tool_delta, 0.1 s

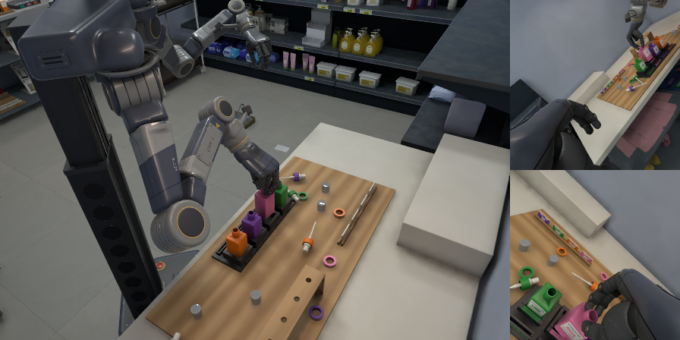R -6 656 742, 0 100 0, 90 0 -44, 11, tips 16 31 124, 24 57 126, 5 56 125, -10 43 56, -22 42 51. L -10 573 1336, 18 94 -29, -50 34 80, 50, tips 14 -14 124, 24 -79 126, 6 -79 125, -10 -40 66, -21 -39 59. Base. Camera 803, -3 63 78, 100 5 0

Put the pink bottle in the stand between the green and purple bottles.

R499501500500500500489t500515496i499493498m500491496r500499500l500500500 L500500500500500500501t500499500i500500500r500500500l500500500 B500500500
